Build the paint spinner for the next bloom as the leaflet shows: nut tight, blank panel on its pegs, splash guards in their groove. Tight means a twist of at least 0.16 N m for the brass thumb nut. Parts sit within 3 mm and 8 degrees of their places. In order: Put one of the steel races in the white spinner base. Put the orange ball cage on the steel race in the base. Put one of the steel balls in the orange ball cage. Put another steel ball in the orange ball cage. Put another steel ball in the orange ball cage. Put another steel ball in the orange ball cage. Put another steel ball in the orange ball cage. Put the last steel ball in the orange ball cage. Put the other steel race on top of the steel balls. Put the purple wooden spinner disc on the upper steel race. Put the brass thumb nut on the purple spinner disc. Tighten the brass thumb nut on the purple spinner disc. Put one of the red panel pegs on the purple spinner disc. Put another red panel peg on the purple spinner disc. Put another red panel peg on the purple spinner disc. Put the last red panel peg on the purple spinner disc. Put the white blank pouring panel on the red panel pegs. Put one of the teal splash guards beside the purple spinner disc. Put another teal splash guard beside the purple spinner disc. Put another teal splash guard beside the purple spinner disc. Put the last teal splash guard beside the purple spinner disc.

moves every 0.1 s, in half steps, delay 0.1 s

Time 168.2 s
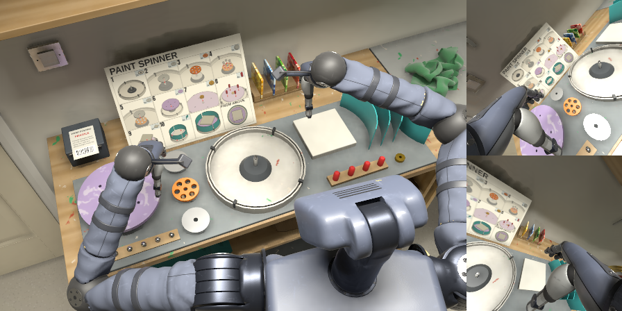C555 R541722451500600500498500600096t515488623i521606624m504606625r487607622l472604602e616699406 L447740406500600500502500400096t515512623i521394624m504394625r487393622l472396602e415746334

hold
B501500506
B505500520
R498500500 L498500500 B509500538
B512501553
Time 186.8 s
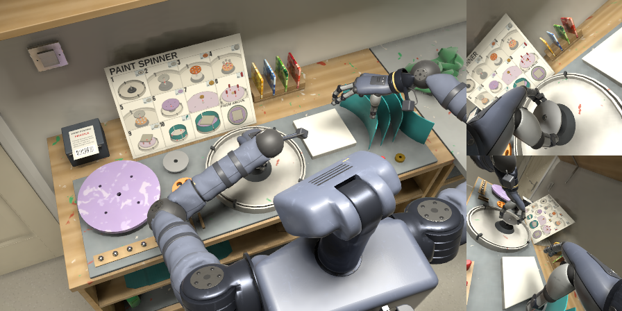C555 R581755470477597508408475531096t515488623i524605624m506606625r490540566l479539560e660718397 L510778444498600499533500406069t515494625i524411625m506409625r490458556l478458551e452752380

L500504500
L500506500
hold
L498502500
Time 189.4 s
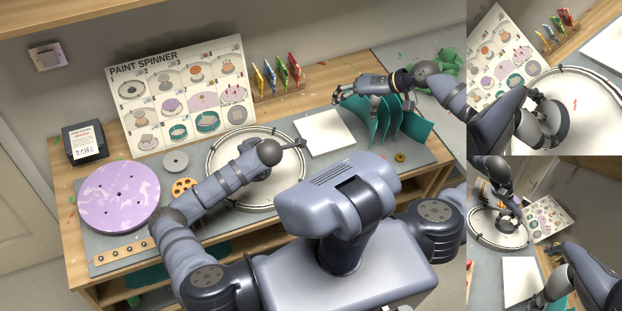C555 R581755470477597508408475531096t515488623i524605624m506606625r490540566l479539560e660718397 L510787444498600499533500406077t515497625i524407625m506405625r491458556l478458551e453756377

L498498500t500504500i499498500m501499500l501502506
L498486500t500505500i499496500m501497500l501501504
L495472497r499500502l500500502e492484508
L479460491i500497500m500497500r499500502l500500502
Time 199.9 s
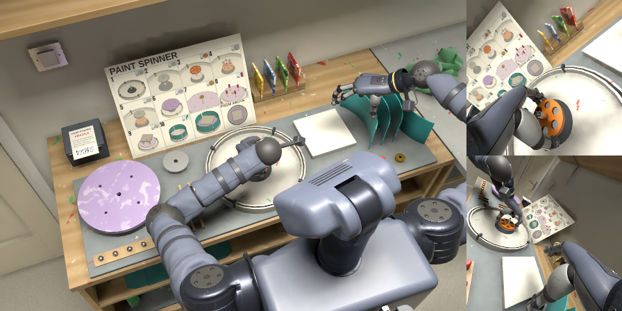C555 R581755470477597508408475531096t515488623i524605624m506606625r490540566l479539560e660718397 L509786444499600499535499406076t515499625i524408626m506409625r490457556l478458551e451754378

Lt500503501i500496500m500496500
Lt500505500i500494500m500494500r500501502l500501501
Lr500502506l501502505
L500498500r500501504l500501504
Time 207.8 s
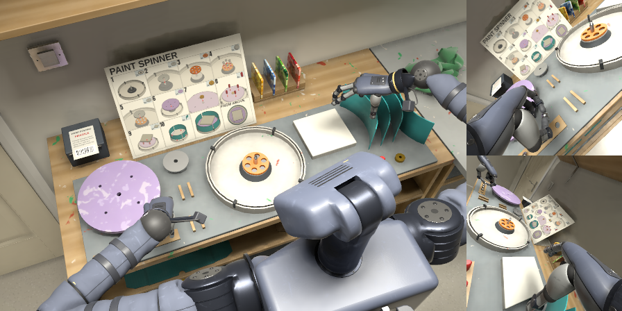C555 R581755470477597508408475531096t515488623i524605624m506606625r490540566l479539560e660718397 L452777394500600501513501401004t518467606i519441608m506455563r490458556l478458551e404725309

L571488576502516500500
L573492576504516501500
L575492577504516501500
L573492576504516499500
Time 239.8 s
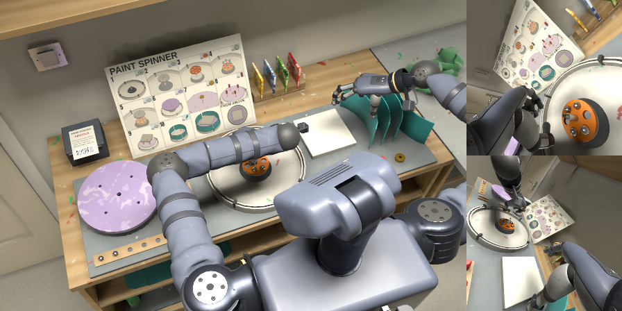C555 R581755470477597508408475531096t515488623i524605624m506606625r490540566l479539560e660718397 L497774440469595489559510420017t517476606i517430608m506457574r490460566l478461559e456721393

L411508434502500490500e395486441
L411508434502502490500e401492432
L411506434500502492500
L413506435500502492500
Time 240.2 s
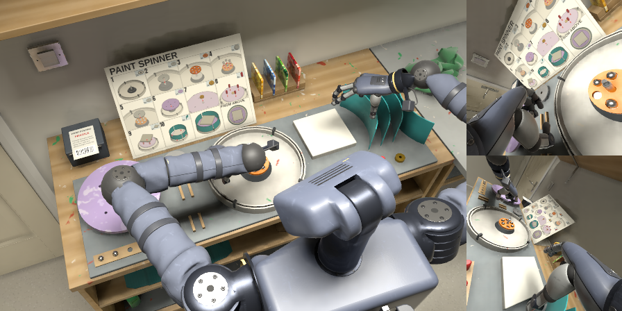C555 R581755470477597508408475531096t515488623i524605624m506606625r490540566l479539560e660718397 L476776425477597492559507419017t517476606i517430608m506457574r490460566l479461559e429715376

L413506435502502490500
L413508435502502490500
L413506435502500492500e427494380
L413506435502500492500e436486370
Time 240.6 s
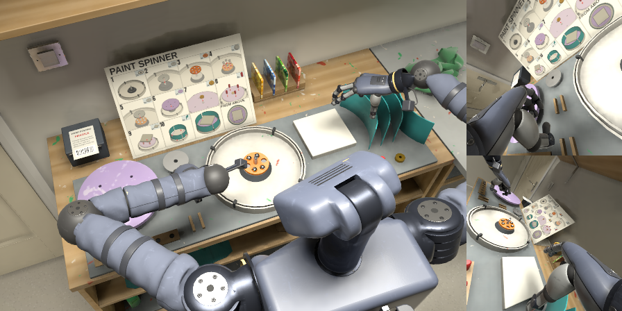C555 R580755470477597508408475531096t515488623i524605624m506606625r490540566l479539560e660718397 L457777411483598494558505419017t517476606i517430608m506457574r490460566l479461559e411715353

L413506435504502491500
L414506435504502491500
L413506435502502492500
L413506435502502492500
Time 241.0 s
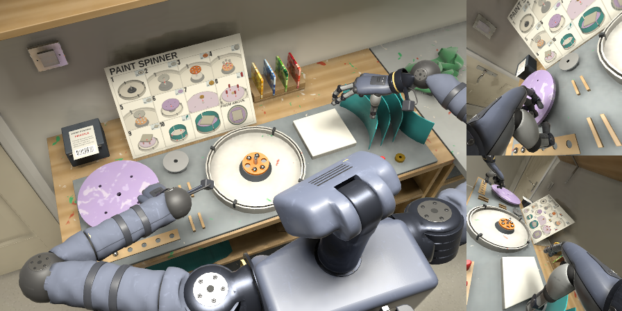C555 R581755470477597508408475531096t515488623i524605624m506606625r490540566l479539560e660718397 L441778399489599496557503418017t517476606i517430608m506457574r490460566l479461559e404714329

L413506435502500490500
L413506435504500491500
L414508437504500491500
L421518443502502492500
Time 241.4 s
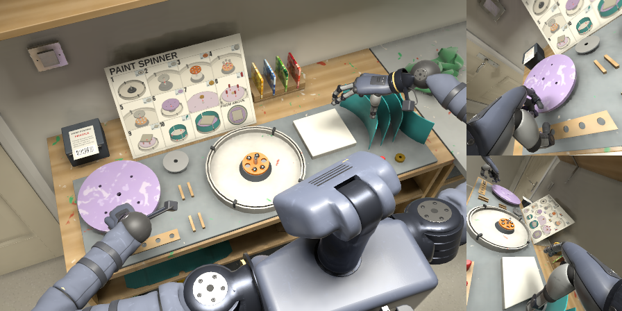C555 R581755470477597508408475531096t515488623i524605624m506606625r490540566l479539560e660718397 L420780383496600499557501418017t517476606i517430608m506457574r490460566l479461559e407712290

L435532452501502494500e529496429
Re500504498 L458544470501500496500e517502463
L479548485
L493536496
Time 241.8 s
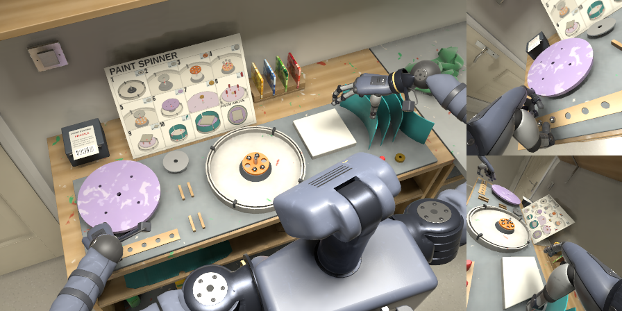C555 R581755470477597508408475531096t515488623i524605624m506606625r490540566l479539560e660718397 L411788376500600500556500417017t517476606i517430608m506457574r490460566l479461559e411712281

L499526498
L500512500
L500506500
hold
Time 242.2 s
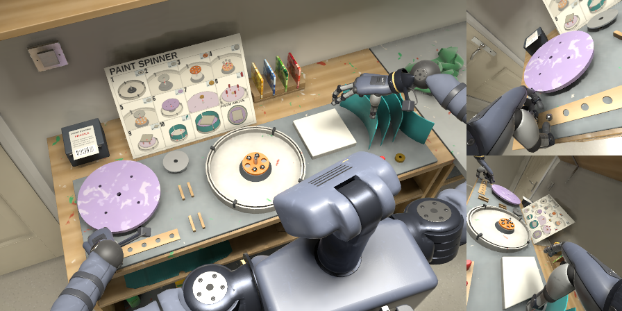C555 R581755470477597508408475531096t515488623i524605624m506606625r490540566l479539560e660718397 L411792376500600500556500417017t517476606i517430608m506457574r490460566l479461559e410712282

hold
hold
L500512500t501495500i501505500
L500522500
L500522500i500505500
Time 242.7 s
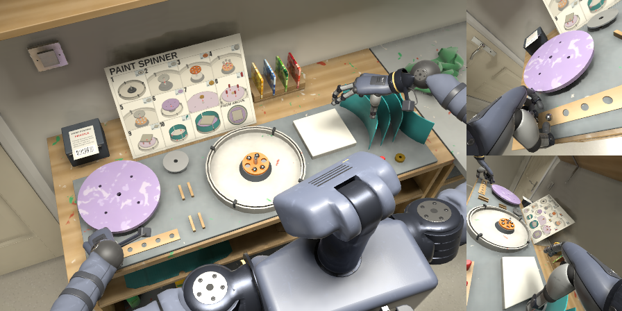C555 R581755470477597508408475531096t515488623i524605624m506606625r490540566l479539560e660718397 L411793376500600499556500417016t517475606i517431608m506457574r490460566l479461559e410712283

L500514500t500498500i500505500
L500508500t500499500i500505500
Lt500499500i501505500
Lt500497500i501506500
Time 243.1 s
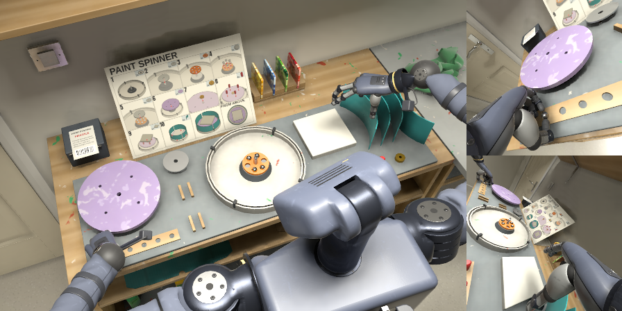C555 R581755470477597508408475531096t515488623i524605624m506606625r490540566l479539560e660718397 L411797376500600499556500417008t518470607i518438608m506457574r490460566l479461559e409712285

Lt500496500i501505500
Lt500496500i500500499
L500500498500500498500t500500499i500502498
Lt500498498i500505497m500500499r500500499l500500499
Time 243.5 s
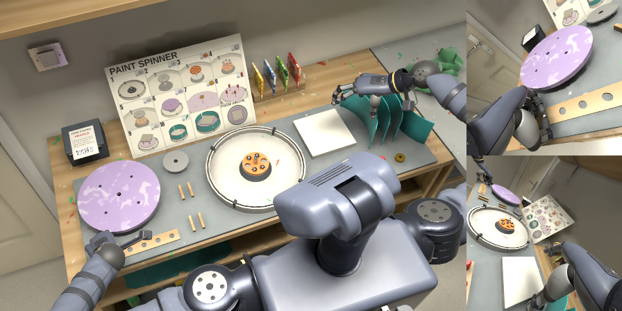C555 R581755470477597508408475531096t515488623i524605624m506606625r490540566l479539560e660718397 L411797376500600499556500417004t517467607i518440608m506457574r490460566l479461559e409712285

Lt500496497i501508497m500500497r500500497l500500497
Lt501494497
L500500500i502508497m500500497r500500497
L500498500t501494497m500500497r500500497l501499498
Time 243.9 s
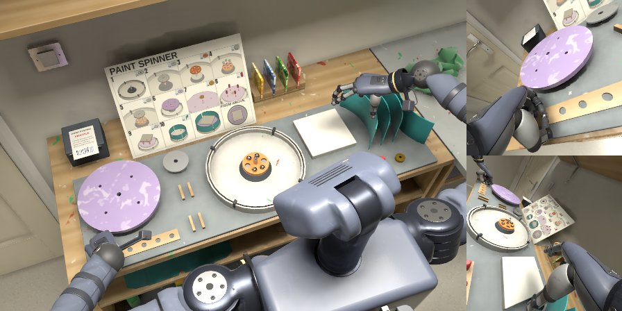C555 R581755470477597508408475531096t515488623i524605624m506606625r490540566l479539560e660718397 L411797376500600500556500417003t518467606i518442608m506457571r490460563l479461557e409712284

L500486500m500500497l501499498
L500470500m500500497r500500497l501499498
L502442500m500500497r500500497l500500498
L505422503
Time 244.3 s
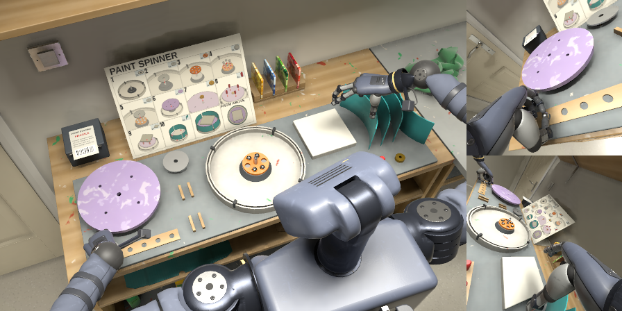C555 R580755470477597508408475531096t515488623i524605624m506606625r490540566l479539560e660718397 L410794376501600500556499417003t518467606i520442609m506457568r490460561l479460555e410712283

L521422515500502500500m500500497r500499497l500500498
L542436530500504502500
L565458548501506502500
L581480560502506500500m500499498r499499499l500499499
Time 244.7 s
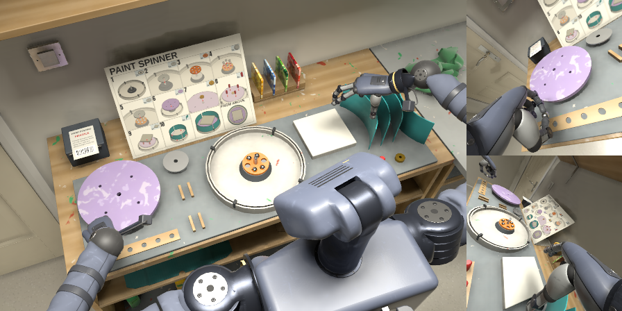C555 R581755469477597508408475531096t515488623i524605624m506606625r490540566l479539560e660718397 L415778379500600500555500417003t518467606i520442609m506457565r491459557l479460552e410711282

L590490564502508500500
L592494564502508500500
L590494564502508500500m500499500r500498499l500499499e479500626
L590496564502508500500
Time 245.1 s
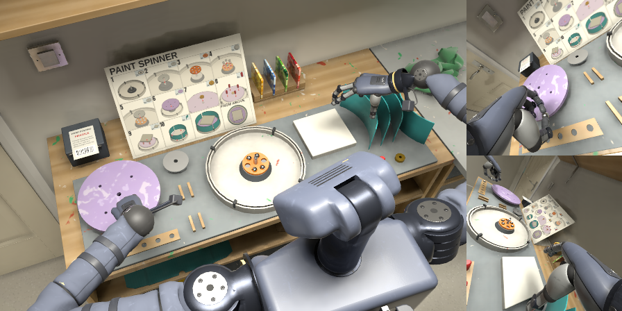C555 R581755470477597508408475531096t515488623i524605624m506606625r490540566l479539560e660718397 L436775394499600502550502413003t518467606i520442609m506456563r490458556l478459552e403713309

L589494566501508502500
L592496564502506500500
L592494564502506500500
L590494562502508500500e533500623
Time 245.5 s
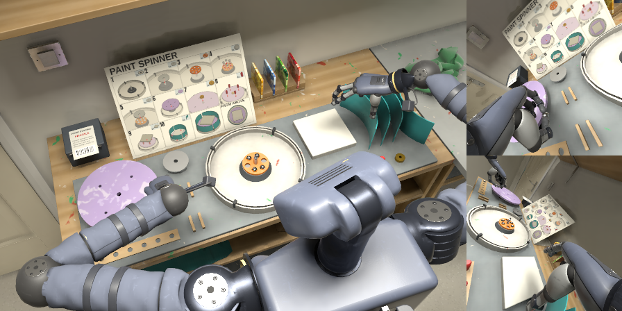C555 R581755470477597508408475531096t515488623i524605624m506606625r490540566l479539560e660718397 L455774408498600503545504411004t518467606i520442609m506455563r490457556l478458551e405713337

L590494562504508501500e546498620
L590494564504508501500e552502611
L590494564502508500500e560502604
L590494564502508500500e562502595
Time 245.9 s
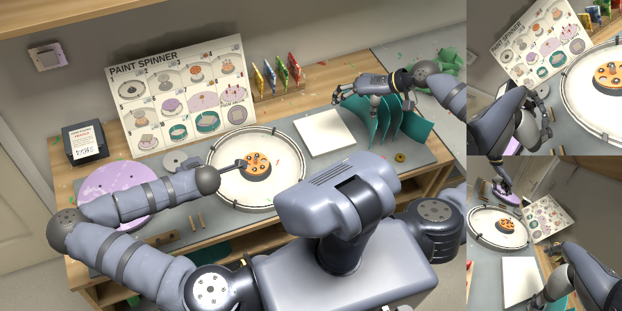C555 R581755470477597508408475531096t515488623i524605624m506606625r490540566l479539560e660718397 L472773420498600505541505409004t518467606i520442609m506455563r490457556l478458551e413713356

L590492564504508501500e570502588
L588494562504508501500e570502578
L581502556502506500500e572508568
L571514549502506500500e563512554
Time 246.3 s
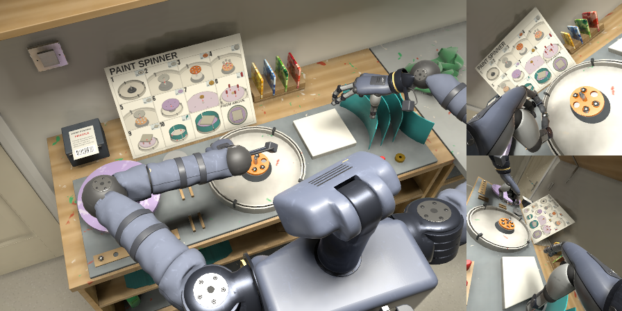C555 R581755470477597508408475531096t515488623i524605624m506606625r490540566l479539560e660718397 L491772434497600506535507407004t518467606i520442609m506455563r490457556l478458551e427713375

L546538533e544524533
L523558518e527534517
L507560506e513536505
L502550500e508528502
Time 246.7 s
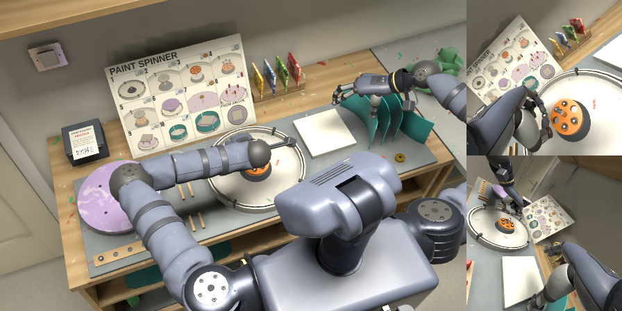C555 R581755470477597508408475531096t515488623i524605624m506606625r490540566l479539560e660718397 L502779442497600507533507406004t518467606i520442609m506455563r490457556l478458551e438718384

L500534498
L500520500
L498510500
hold
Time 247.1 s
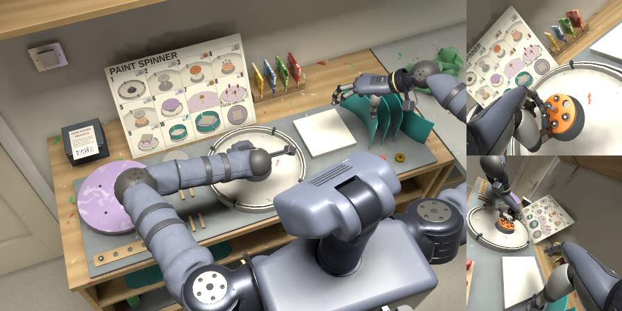C555 R581755470477597508408475531096t515488623i524605624m506606625r490540566l479539560e660718397 L502787442497600507533508406004t518467606i520442609m506455563r490457556l478458551e439723384

hold
hold
L500498500t500497499i500504498
L500496500t500500499i500501500
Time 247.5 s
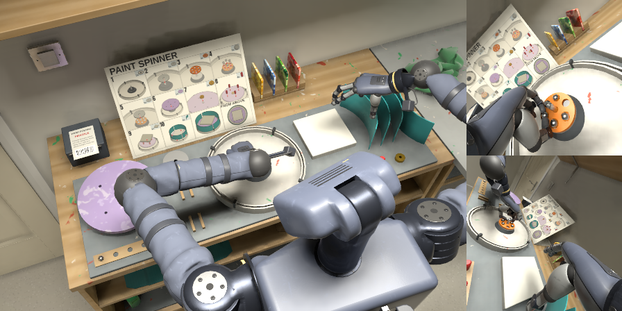C555 R581755470477597508408475531096t515488623i524605624m506606625r490540566l479539560e660718397 L502787442497600507533508406004t518467606i519442609m506455563r490457556l478458551e439723384

Lt500502500i500498500
Lt500503501i500497500
Lt500504501i500496499
Lt499508500i499491500m500501503r500501502l500501501
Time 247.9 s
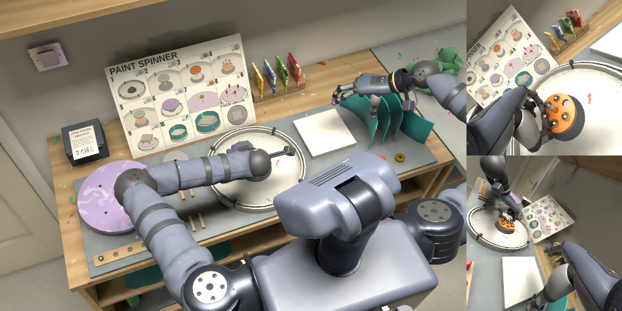C555 R581755470477597508408475531096t515488623i524605624m506606625r490540566l479539560e660718397 L502787442497600507533508406008t518470607i519439609m506455563r490457556l478458551e439723384

Lt499506499i498491499m500501507r500504504l501503503
Lm500502507r500501505l501502506
Lm500501507r500501503l500501504
L500498500m500500505r500499505l500500502
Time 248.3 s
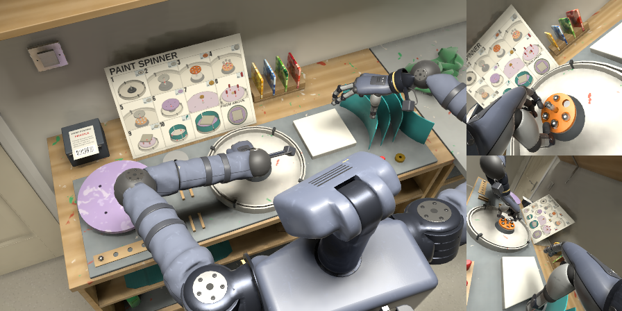C555 R581755470477597508408475531096t515488623i524605624m506606625r490540566l479539560e660718397 L502787442497600507533508406017t517476606i518430608m506457570r490459560l479460555e439723384

L500486500l500500502
L499470498
L489450493498500500500r500500502
L475438484496500499500l500500502e469460483
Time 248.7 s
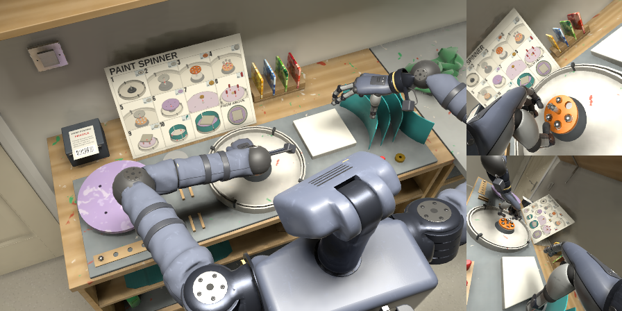C555 R581755470477597508408475531096t515488623i524605624m506606625r490540566l479539560e660718397 L502783442497600507533508406018t517476606i517430608m506456574r490459564l478460557e438721384

L450452466i500501500r500501501e449464464
L427476450498500500500r500501501e428480440
L413496441496500499500e421490424
L408502438l501501501e422496412
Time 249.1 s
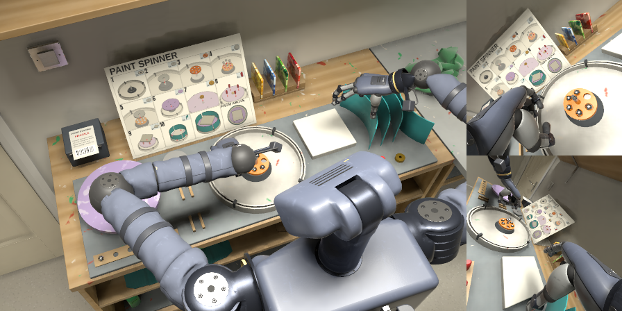C555 R581755470477597508408475531096t515488623i524605624m506606625r490540566l479539560e660718397 L488775432498600505533505406017t517476606i517431608m506456574r490460566l478460559e424715372

L406506437498500500500e428496403
L406508437e434496394
L408506438498500500500e438492385
L408508436e450494380
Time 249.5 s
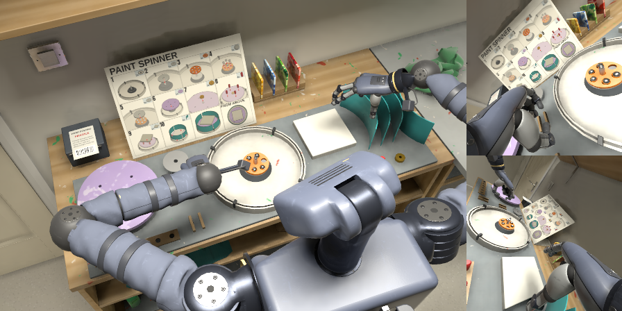C555 R581755470477597508408475531096t515488623i524605624m506606625r490540566l479539560e660718397 L470776420498600504533505406017t517476606i517431608m506456574r490460566l479461560e412714355

L406508437498500500500
L406506437498500500500
L406508435496500499500
L408508436
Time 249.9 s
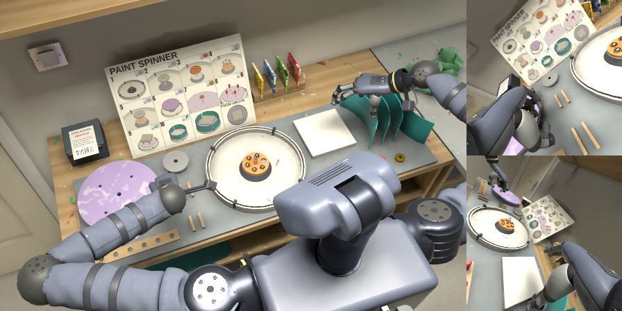C555 R581755470477597508408475531096t515488623i524605624m506606625r490540566l479539560e660718397 L448777404499600503533503406017t517476606i517431608m506456574r490460566l479461560e403713320

L408506438
L408506438498500500500
L406506437
L406508437498500500500
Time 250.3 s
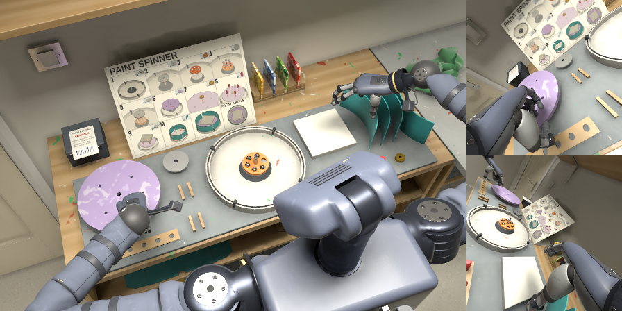C555 R581755470477597508408475531096t515488623i524605624m506606625r490540566l479539560e660718397 L430779393499600502533502405017t517476606i517431608m506456574r490460566l479461560e404712300

L406508437e536498408
L409508440498500500500e537502422
L415516443
L425528450
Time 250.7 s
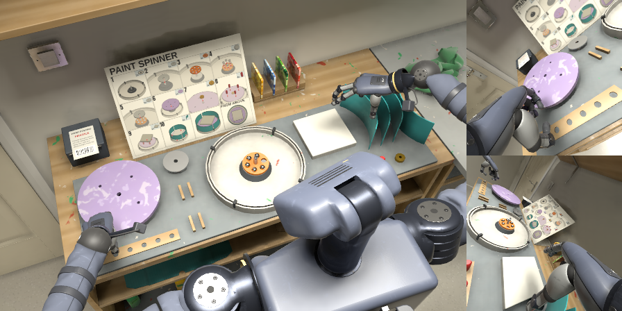C555 R581755470477597508408475531096t515488623i524605624m506606625r490540566l479539560e660718397 L411780379500600501533501406017t517476606i517431608m506456574r490460566l479461560e411712280

L449544464
L473550482
L491540494
L498526500
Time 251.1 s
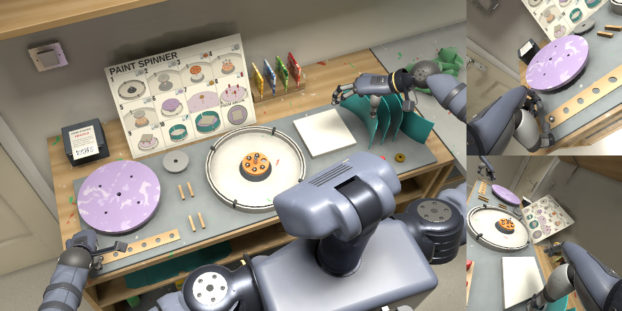C555 R581755470477597508408475531096t515488623i524605624m506606625r490540566l479539560e660718397 L401790373500600500532500405017t517476606i517431608m506456574r490460566l479461560e413711276

L500512500
L500506500
hold
hold
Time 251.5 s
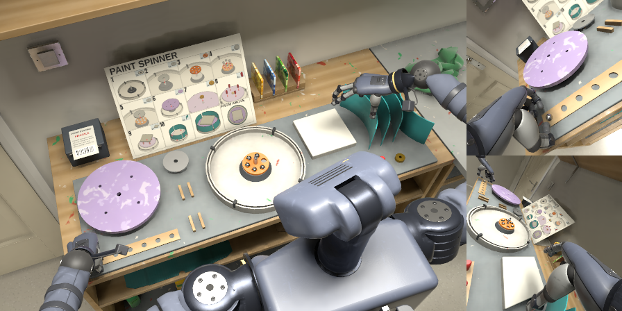C555 R581755470477597508408475531096t515488623i524605624m506606625r490540566l479539560e660718397 L401792373500600500533500405017t517476606i517431608m506456574r490460566l479461560e413711277

hold
L500512500t500495500i500505500
L500522500
L500522500i500505500
L500514500i501505500
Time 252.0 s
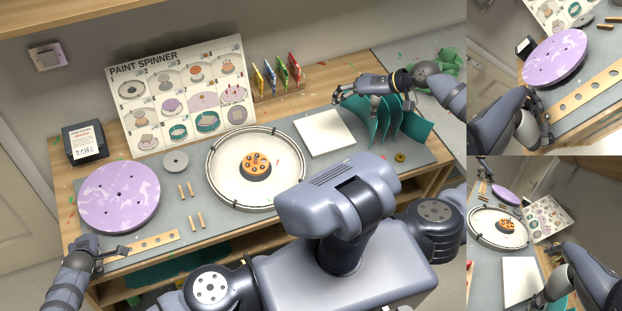C555 R581755470477597508408475531096t515488623i524605624m506606625r490540566l479539560e660718397 L401795373500600500533500405012t517473606i517434608m506456574r490460566l479461560e412711278

L500508498t500498500i500505500
Li500505500
Lt500497500i500505500
Lt500497500i500501500
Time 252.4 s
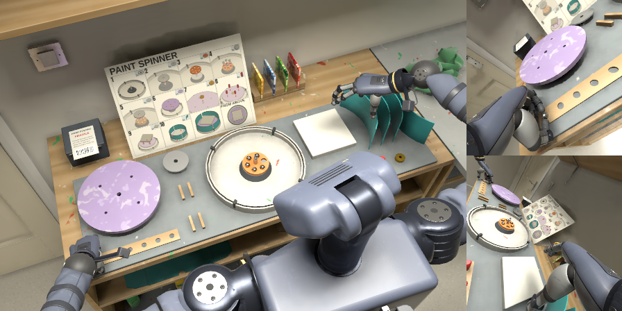C555 R581755470477597508408475531096t515488623i524605624m506606625r490540566l479539560e660718397 L401797373500600500533500405007t517470606i518440608m506456574r490460566l479461560e412711278

Lt500496500
Lt500496500
Lt501499499i501504498l500500499
Lt501498498i501507497m500500498r500500498l500500498
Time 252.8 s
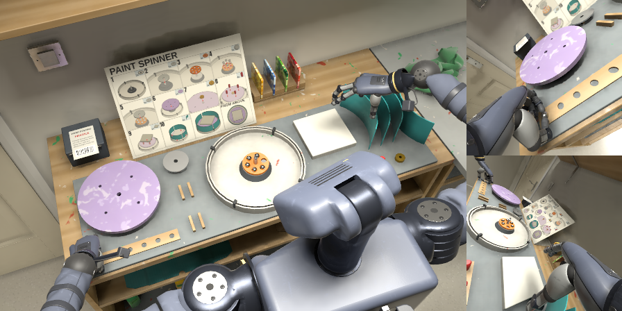C555 R581755470477597508408475531096t515488623i524605624m506606625r490540566l479539560e660718397 L401797373500600500533500405003t517466607i518440608m506456574r490460566l479461560e412711278

Lt501495497i502509496m500500497r500500497l501500497
Lm500500497
L500498500t500493497m500500497r500500497l501499497
L500488500m500500497r500500497
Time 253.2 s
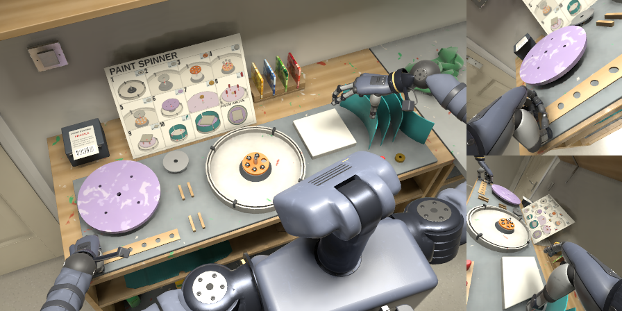C555 R581755470477597508408475531096t515488623i524605624m506606625r490540566l479539560e660718397 L401797373500600500533500405003t518467606i519442608m506456571r490460563l479461557e412711278

L500470500m500500497l500500498
L500442500m500500497r500500497l500500498e514500475
L506422501e515504471
L522422513500500502500m500500497r500499497l500499498
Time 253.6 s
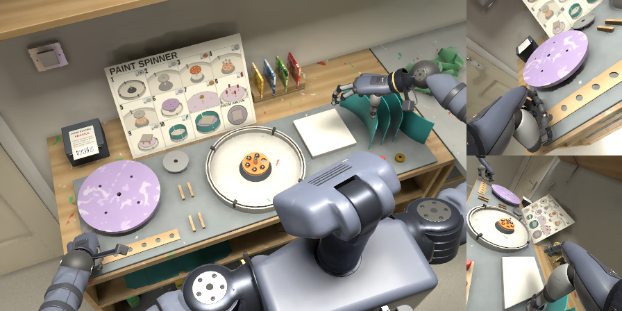C555 R580755470477597508408475531096t515488623i524605624m506606625r490540566l479539560e660718397 L401788373500600500533500406003t517467606i519441608m506456567r491460560l479461554e414711274

L541434526499500506500
L564458542498500510500m500500497l500499498
L584478554497500512500m500499498r499499498
L593490561499500512500
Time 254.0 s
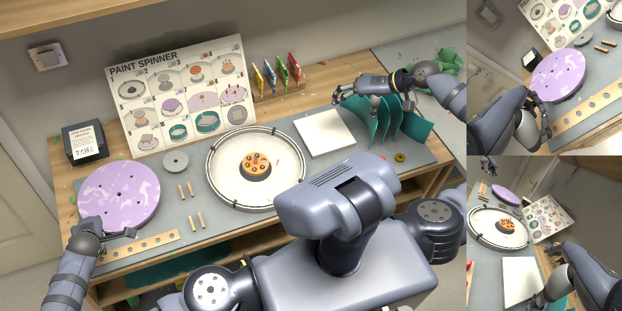C555 R581755470477597508408475531096t515488623i524605624m506606625r490540566l479539560e660718397 L411776379494600499533501406003t517467606i519441608m506456564r491459558l479459552e411711280

L595494561499500514500
L595496561499500514500t501494496r500498499l500499499
L595496561499500514500
L595496561499500512500e484500656
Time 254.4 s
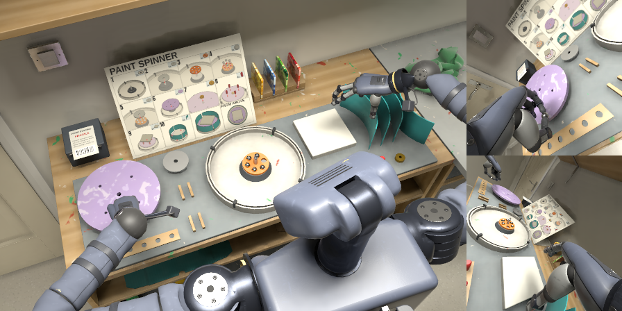C555 R581755470477597508408475531096t515488623i524605624m506606625r490540566l479539560e660718397 L429775391486599499533503406003t517467606i519441608m506455563r490458556l478459551e405712298

L595496559499500512500
L595494559499498514500
L595496559499498514500
L595496561499500514500
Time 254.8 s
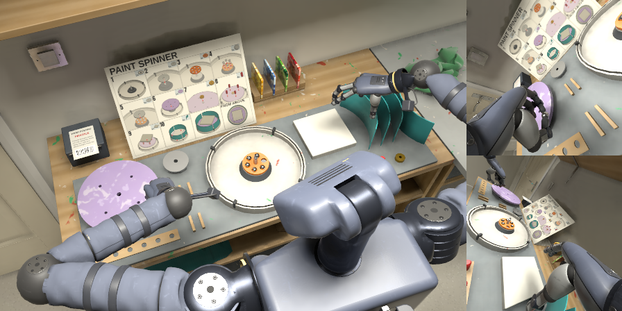C555 R581755470477597508408475531096t515488623i524605624m506606625r490540566l479539560e660718397 L451774405475597498533506406003t518467606i519441608m506455563r490457556l478458551e407714342

L595496561499500514500e570504650
L597494559499500514500e583502638
L597494559499500514500e594500625
L595496559499498512500e598504607
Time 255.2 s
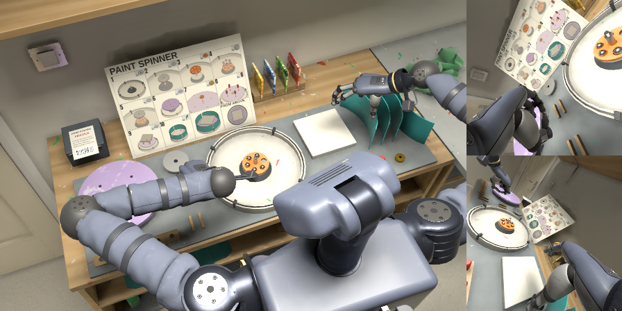C555 R581755470477597508408476531096t515488623i524605624m506606625r490540566l479539560e660718397 L468773417466594497533509406003t518467606i519441608m506455563r490457556l478458551e418714365

L595494559499498512500e609486597
Re500500500 L595494559499500512500e617460587
L595494559499500514500e623458574
L595496559499500514500e624482560
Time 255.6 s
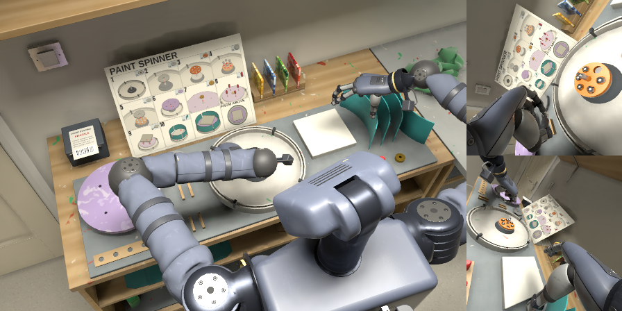C555 R580755470477597508408475531096t515488623i524605624m506606625r490540566l479539560e660718397 L491771431456590495533511406003t518467606i519441608m506455563r490457556l478458551e448709390

L592496556499500512500
Re500498500 L582504552502500511500e600528531
L570518543500500508500e586552520
L545540529501500506500e556572507
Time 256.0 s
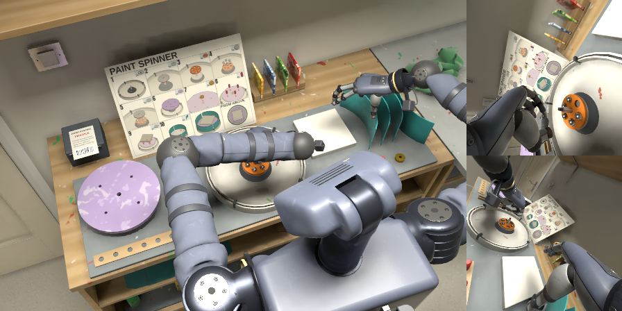C555 R581756470477597508408475531096t515488623i524605624m506606625r490540566l479539560e660718397 L507771442449586494533513406003t518467606i519441608m506455563r490457556l478458551e466711397

L521558515e528582496
L505560505e509576490
L500552500e503562488
L498536500e500540492
